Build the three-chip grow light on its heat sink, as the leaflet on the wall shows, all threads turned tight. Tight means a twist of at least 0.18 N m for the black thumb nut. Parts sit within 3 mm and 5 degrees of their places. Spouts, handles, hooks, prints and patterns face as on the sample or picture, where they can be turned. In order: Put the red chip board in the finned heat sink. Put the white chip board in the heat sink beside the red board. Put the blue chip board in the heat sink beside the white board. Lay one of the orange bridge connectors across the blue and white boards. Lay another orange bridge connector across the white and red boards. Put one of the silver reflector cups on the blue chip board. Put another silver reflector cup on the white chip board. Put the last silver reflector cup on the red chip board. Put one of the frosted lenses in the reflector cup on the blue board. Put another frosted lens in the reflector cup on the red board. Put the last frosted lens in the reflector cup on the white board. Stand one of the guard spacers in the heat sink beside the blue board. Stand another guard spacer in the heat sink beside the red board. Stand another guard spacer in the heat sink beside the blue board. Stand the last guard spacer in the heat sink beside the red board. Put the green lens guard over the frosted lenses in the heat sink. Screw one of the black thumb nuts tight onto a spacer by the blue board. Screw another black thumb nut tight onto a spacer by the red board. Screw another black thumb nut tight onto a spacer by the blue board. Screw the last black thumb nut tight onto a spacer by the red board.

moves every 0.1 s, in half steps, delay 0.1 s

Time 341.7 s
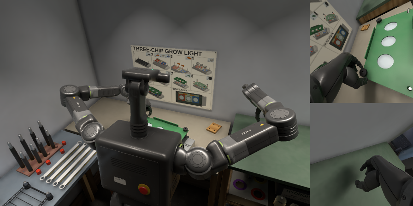C533 R637686482500600500599500510020t515522624i515572626m506543574r490540566l479539560e608627400 L473699524500600500403500474019t515477624i515429626m507457573r490459564l479461559e381634486

L499498497500426500500r500501501e501506503
Re501504503 L498498499500422500500e505528510
L497498503500418500500
L499496504500410500500r500500501
L500498500500400500500
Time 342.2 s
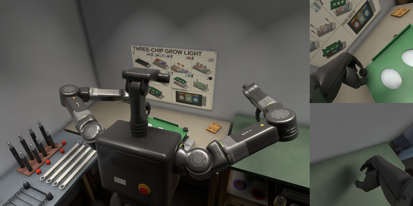C533 R637686482500600500599500510020t515522624i515572626m506543574r490540566l479539560e608627400 L473699524500600499438499421019t515477624i515429626m507457574r490460565l478461560e382634486

L501498498502392501500
L498498499502390501500e597482544
L498498499499386502500
L498498499499386502500e607486535
L499500497499388502500
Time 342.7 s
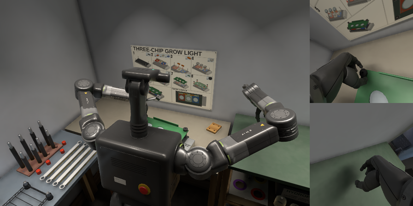C533 R637686482500600500599500510020t515522624i515572626m506543574r490540566l479539560e608627400 L472699524501600500524500403019t515477624i515429626m507457574r490460566l478461560e401631496

L497500497499388502500t500497500i500503500e594484517
L498500495497390501500t500495500i500505500e591472508
L499496497499396502500t500495500i500505500e582458498
L498496499500432500500t500501500i500506500
L498496499500470500500t501499500i500502500e520486497
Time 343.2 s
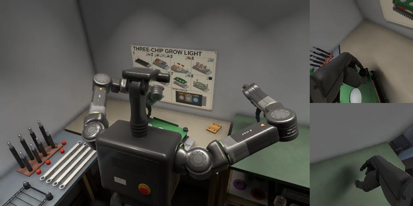C533 R637686482500600500599500510020t515522624i515572626m506543574r490540566l479539560e608627400 L472699523500600500593500462014t515474625i515433626m507457574r490460566l478461560e423626500

Lt501494499i500506498r500500499l501500499
Lt501491498i501507497m500500497r500500497l501500497
Li501507498
L498498499500524500500t501492498i501508498m500500497r500500497
L498498499500564500500m500500497r500500497l500500498
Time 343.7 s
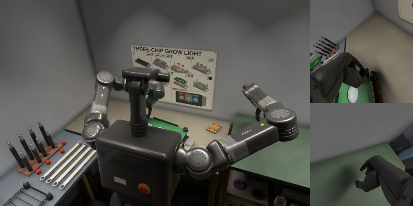C533 R637686482500600500599500510020t515522624i515572626m506543574r490540566l479539560e608627400 L472699524500600500597500475012t515473624i515435625m507457571r490460564l479461557e426625499

L496498501501596498500t500493499m500500497l500500498e448484490
L497498501501608498500m500500497r500500497l501499498
L498498499501610498500m500500497r500499497l501499498e421490482
L498498499500610500500
L498498499500610500500t500492498m500499498r500499498l500499498e403508473
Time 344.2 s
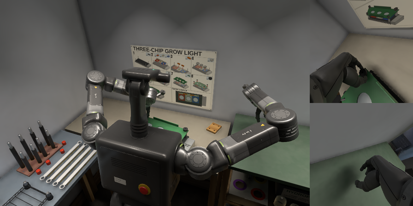C533 R637686482500600500599500510020t515522624i515572626m506543574r490540566l479539560e608627400 L473699524500600499554499416013t515474625i515435625m507457567r490459560l479460554e413622497

L499498497501610498500
L499498497501610498500e393540465
L498498499501608498500
L498498499501600498500
L498498499501590498500
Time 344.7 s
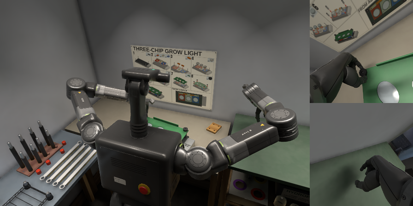C533 R637686482500600500599500510020t515522624i515572626m506543574r490540566l479539560e608627400 L473699524500600499464499407013t515473624i515435625m507456565r490459558l479459552e388628489

L499498497500580500500
L500498500500576500500
L500498500501574498500
L498496499499574497500
L498498499501576498500t498492498m500500499r500499499
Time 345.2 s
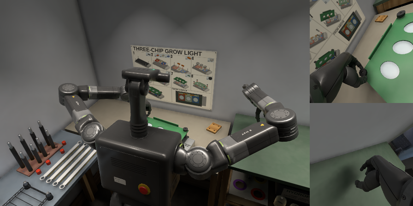C533 R637686482500600500599500510020t515522624i515572626m506543574r490540566l479539560e608627400 L473699524499600500412499453013t515473624i515435625m507456565r490459558l479459552e380632485

L499498497500582500500
L499498497500586500500
L499498497500596500500e549522535
L499498497500604500500
L499498497500610500500
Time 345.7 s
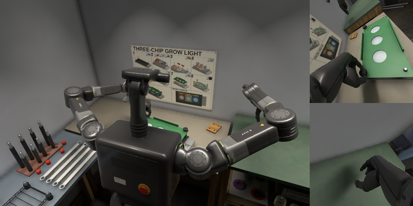C533 R637686482500600500599500510020t515522624i515572626m506543574r490540566l479539560e608627400 L473699523500600500402500522012t515473624i515434625m507456564r490458557l479459552e386639490

L499498497500612500500e596514546
L499498497500612500500
L499498497502614501500e605502534
L497498497501612503500
L497496497501608503500t499494499i501506499e593494519
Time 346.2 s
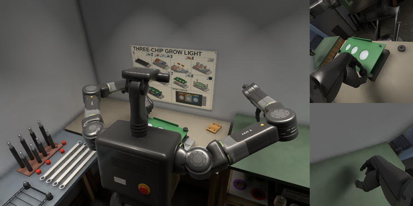C533 R637686482500600500599500510020t515522624i515572626m506543574r490540566l479539560e608627400 L473699523501600500460501592013t515473624i515434625m507456564r490458557l479459552e407643500

L499498497499576502500t500498500i501502500
L499498497501534503500t501500500i500499500
L497498497501472503500t500501500i500498500
L497498497501424503500t499501500i500498500e448500492
L496498499499396502500t499502500i500497500
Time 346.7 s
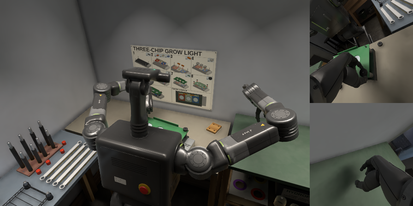C533 R637686482500600500599500510020t515522624i515572626m506543574r490540566l479539560e608627399 L473699523501600500504500600015t516475625i515433625m507456564r490458557l479459552e418642502

L496498501499390502500e411496476
L498498499500388500500
L498498499500386500500i500499500m500501503r500500502l500501502
L498498499500388500500m500500506r500501504l500502503e413488460
L497498501500390500500m500500506l501502503
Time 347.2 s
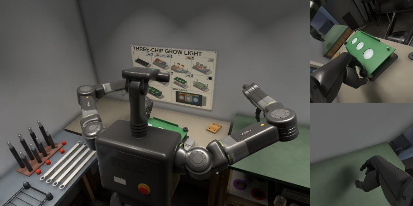C533 R637686482500600500599500510020t515522624i515572626m506543574r490540566l479539560e608627400 L473699523500600500423500564018t514477625i515430626m507456565r490458558l479459553e396642496

L498496499501398498500m499500506l501502503
L499498497501408498500m499500504r500500502l501501503e455468466
L501496498501414498500l500500502
L501496498500422500500m500500502r500500502l500500502
L501498498500428500500r500500502
